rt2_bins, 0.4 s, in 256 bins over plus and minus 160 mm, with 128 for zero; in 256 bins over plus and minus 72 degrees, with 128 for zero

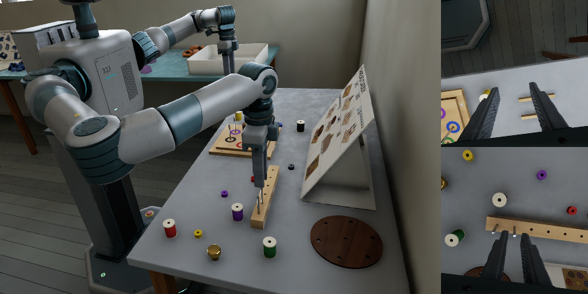R 656 -218 113, 0 1 -100, 0 100 1, 22. L 375 427 162, 0 0 -100, 0 100 0, 52. Base. Camera 810 -837 583, -33 80 -50, 94 33 -10

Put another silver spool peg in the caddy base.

0 128 128 117 128 128 128 211 128 128 128 128 128 128 152 128 128 128
